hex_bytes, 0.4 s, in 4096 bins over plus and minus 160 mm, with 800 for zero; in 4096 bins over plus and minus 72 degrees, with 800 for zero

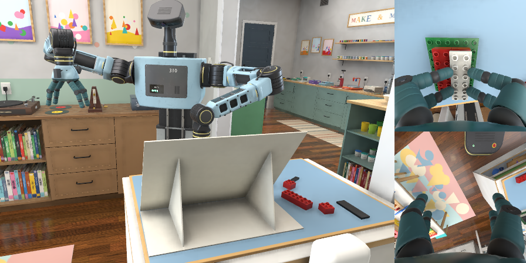R -466 187 993, 0 100 0, 98 0 -17, 112, tips 19 -66 131, 19 66 131, -19 66 131, -19 -66 131. L 23 418 907, 0 100 1, -100 0 -8, 20, tips 19 18 108, 19 -18 108, -19 -18 108, -19 18 108. Base. Camera 460, 1 27 96, 100 -3 0

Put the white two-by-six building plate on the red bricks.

8008008008008008000008008008008008008008008008008008008007F78048448017FF80EF3E800800800800800800800800800800800800800800800
